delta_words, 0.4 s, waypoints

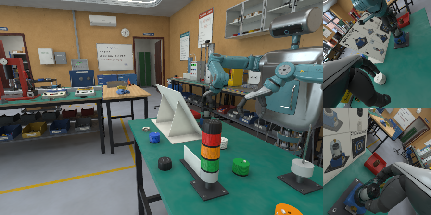R 282 279 1054, 0 100 0, -28 0 96, 52, tips 14 13 124, 23 80 125, 7 80 126. L 409 234 759, 0 100 0, 89 0 -46, 60, tips 15 -9 124, 21 -84 125, 4 -84 125. Base. Camera 398, 0 25 97, 100 2 0

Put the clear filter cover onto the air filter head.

R left 2 down 2 ccw 29 open 8t501495500i500505500m500506500 L down 1 open 1t500500500i500500500m500500500 B500500500
